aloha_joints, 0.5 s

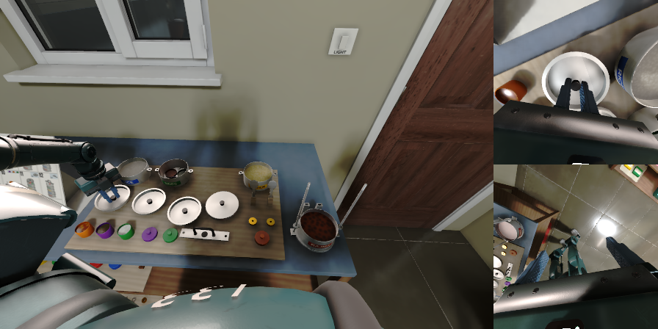R joints 137 92 -107 127 -71 114 -112, 281 -380 380, 0 1 -100, -48 -88 -1, 110. L joints 80 79 -125 61 113 -51 49, 324 655 38, 0 1 -100, 97 -26 0, 17. Torso joints 478. Base. Head 23 43. Camera 106 33 612, 67 29 -68, 39 -92 0
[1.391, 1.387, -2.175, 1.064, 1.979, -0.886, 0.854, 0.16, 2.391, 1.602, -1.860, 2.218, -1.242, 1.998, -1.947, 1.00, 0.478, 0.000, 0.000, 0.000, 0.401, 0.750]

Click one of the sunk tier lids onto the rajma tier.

[1.644, 1.593, -1.978, 1.267, 1.667, -1.252, 0.973, 0.00, 2.391, 1.602, -1.860, 2.217, -1.242, 1.998, -1.947, 1.00, 0.478, 0.000, 0.000, 0.000, 0.398, 0.749]
